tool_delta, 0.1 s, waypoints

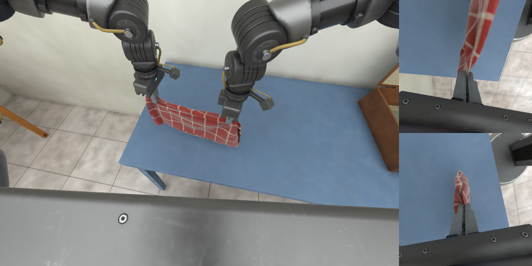R 101 447 309, 0 100 0, -33 0 -94, 2. L -163 454 406, -5 100 3, -33 1 -94, 2. Base. Head 3 60. Camera 696, 0 87 50, 100 0 0

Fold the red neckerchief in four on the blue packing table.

R500510502500500507498 L497494503501499508498 B500500500
